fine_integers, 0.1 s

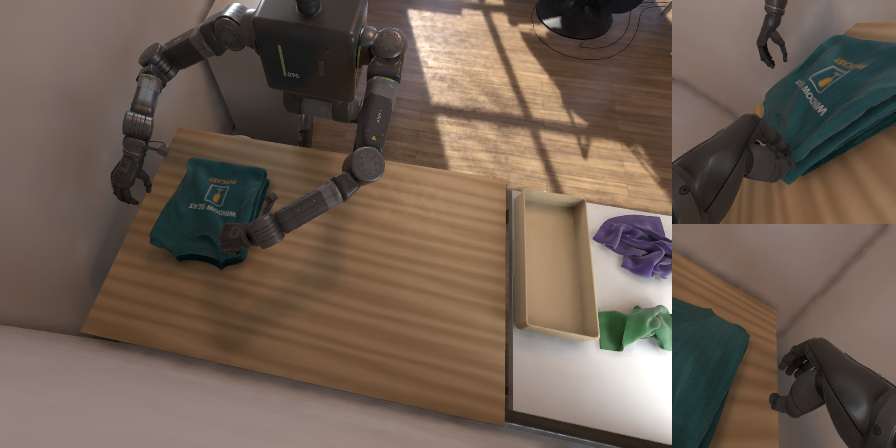R 487 -444 122, 17 -5 -98, 95 -27 18, 37, tips 15 20 125, 21 73 126, 4 72 125, -13 74 122, -28 78 109. L 555 -94 106, 0 -12 -99, -4 99 -12, 0, tips 16 -37 125, 22 -52 126, 5 -52 126, -12 -47 122, -27 -49 109. Base. Camera 840 287 1070, -39 -11 -92, -24 97 -1
48744,-44383,12227,23867,18076,1667,3730,1541,2040,12463,2086,7315,12550,386,7226,12544,-1262,7374,12173,-2776,7772,10949,55508,-9378,10644,615,-31321,1876,0,1564,-3736,12485,2175,-5195,12616,546,-5192,12635,-1225,-4740,12150,-2749,-4896,10928,0,0,0

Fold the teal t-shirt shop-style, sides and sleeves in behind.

49805,-43652,12623,25149,16803,1315,3261,1539,2403,12412,2086,7074,12549,386,7037,12544,-1264,7140,12174,-2764,7425,10943,55504,-9364,10661,616,-31320,1878,0,2038,-7552,10484,1851,-2891,11489,504,-3946,11975,-1216,-4689,12129,-2743,-4892,10928,-20,-11,-2
